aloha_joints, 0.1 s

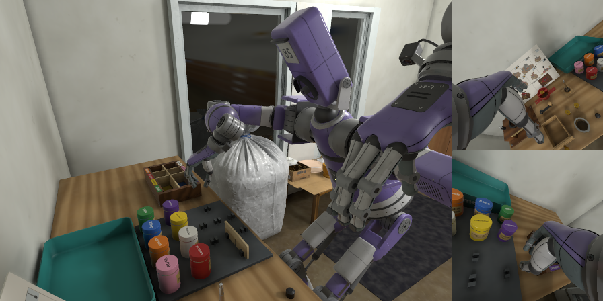R joints 128 41 -88 124 59 -105 105, 505 -130 114, 1 0 -100, 88 -47 1, 23, tips 15 28 124, 21 66 125, 4 66 125, -13 66 121. L joints 126 72 -31 93 80 -115 13, 436 442 359, 0 0 -100, -100 0 0, 96, tips 15 12 123, 21 -106 124, 4 -106 125, -13 -107 122. Torso joints 307. Base. Camera 700 628 528, -34 -87 -36, -93 37 -3
[2.197, 1.265, -0.536, 1.616, 1.398, -2.014, 0.220, 1.00, 0.015, 0.012, 0.123, 0.021, -0.106, 0.124, 0.004, -0.106, 0.125, -0.013, -0.107, 0.122, 2.238, 0.715, -1.529, 2.159, 1.036, -1.826, 1.841, 0.24, 0.015, 0.028, 0.124, 0.021, 0.066, 0.125, 0.004, 0.066, 0.125, -0.013, 0.066, 0.121, 0.307, 0.000, 0.000, 0.000]

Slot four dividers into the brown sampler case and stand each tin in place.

[2.187, 1.271, -0.536, 1.621, 1.403, -2.006, 0.222, 1.00, 0.015, 0.012, 0.123, 0.021, -0.106, 0.124, 0.004, -0.106, 0.125, -0.013, -0.107, 0.122, 2.237, 0.623, -1.531, 2.160, 1.032, -1.772, 1.787, 0.24, 0.015, 0.028, 0.124, 0.021, 0.066, 0.125, 0.004, 0.066, 0.125, -0.013, 0.067, 0.121, 0.309, 0.000, 0.000, 0.000]
